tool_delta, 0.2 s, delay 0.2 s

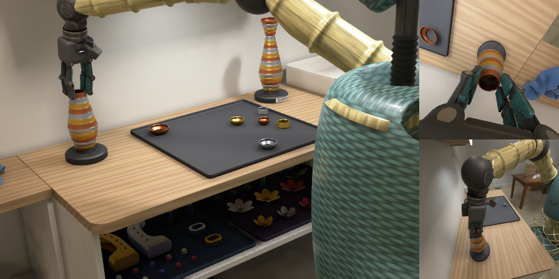R -386 463 1591, -12 98 15, -77 0 -64, 41. Camera 669, -2 37 93, 100 5 0

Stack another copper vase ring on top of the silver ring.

R500500501500500500516
